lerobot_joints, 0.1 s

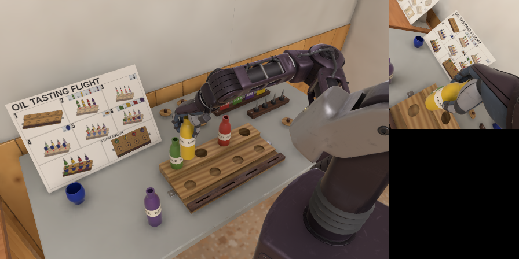R joints 115 58 -104 128 71 -69 65, 461 -149 234, 1 1 -100, 98 18 1, 37, tips 13 15 104, 18 64 105, 3 65 105, -11 59 102, -23 60 92. Torso joints 670. Base. Camera 46 278 766, 50 -56 -66, -74 -67 0
{"j1.pos": 114.7, "j2.pos": 57.9, "j3.pos": -103.7, "j4.pos": 127.8, "j5.pos": 71.5, "j6.pos": -69.4, "j7.pos": 64.7, "grip.pos": 45, "thumb_x.pos": 12.5, "thumb_y.pos": 15.2, "thumb_z.pos": 104.4, "index_x.pos": 17.8, "index_y.pos": 63.5, "index_z.pos": 105.2, "middle_x.pos": 3.3, "middle_y.pos": 65.3, "middle_z.pos": 105.3, "ring_x.pos": -10.6, "ring_y.pos": 59.4, "ring_z.pos": 102.1, "little_x.pos": -23.1, "little_y.pos": 60.3, "little_z.pos": 91.6, "t1.pos": 670.3, "forward.pos": 0.0, "left.pos": 0.0, "turn_left.pos": 0.0}

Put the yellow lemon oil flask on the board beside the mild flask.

{"j1.pos": 115.0, "j2.pos": 65.0, "j3.pos": -105.6, "j4.pos": 124.3, "j5.pos": 71.9, "j6.pos": -67.8, "j7.pos": 56.8, "grip.pos": 27, "thumb_x.pos": 13.5, "thumb_y.pos": 40.5, "thumb_z.pos": 97.4, "index_x.pos": 17.0, "index_y.pos": 51.0, "index_z.pos": 102.5, "middle_x.pos": 3.3, "middle_y.pos": 54.3, "middle_z.pos": 102.3, "ring_x.pos": -10.2, "ring_y.pos": 56.8, "ring_z.pos": 101.0, "little_x.pos": -23.1, "little_y.pos": 59.3, "little_z.pos": 91.6, "t1.pos": 670.5, "forward.pos": -0.1, "left.pos": 0.1, "turn_left.pos": 0.0}
